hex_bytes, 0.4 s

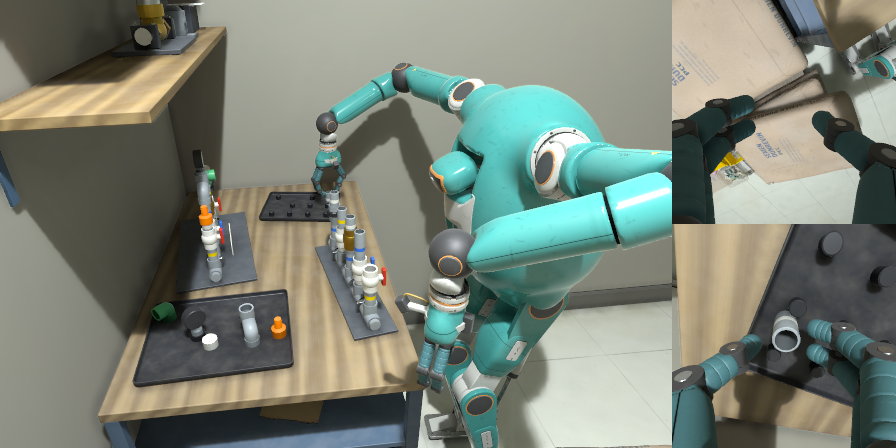R -41 682 1462, 0 100 0, -91 0 -41, 38, tips 0 -28 145, 12 27 146, -12 27 146. L 160 602 563, 0 100 1, 51 -1 86, 48, tips 0 33 145, 12 -32 146, -12 -32 147. Base. Camera 745, -1 49 87, 100 3 0

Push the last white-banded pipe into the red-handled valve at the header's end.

8027F8897800800800B2F8008008008008008008008008008008008008008008009ED800800800800800800800800800800800800
